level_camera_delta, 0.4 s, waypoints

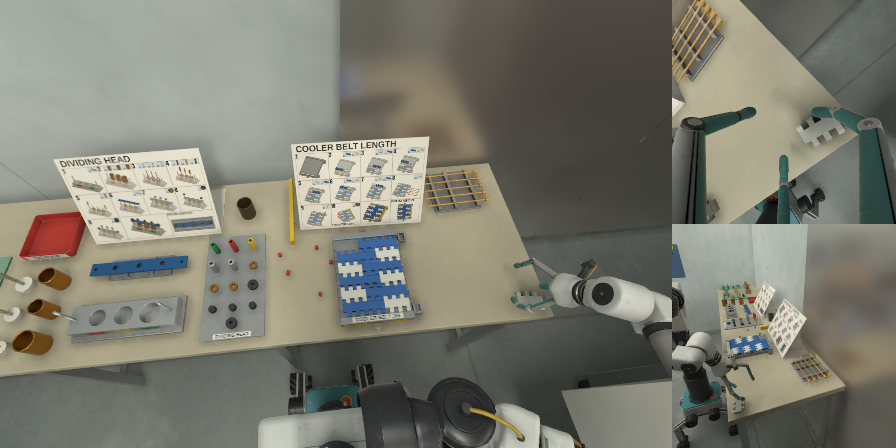R 549 920 322, -9 90 42, 37 42 -83, 96, tips 0 -55 200, 47 27 200, -47 27 200. Base. Head -6 60. Camera 995, -1 87 50, 100 1 0

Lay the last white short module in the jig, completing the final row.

R536513490504522511501t500500500i501500500m500500500 B500500500
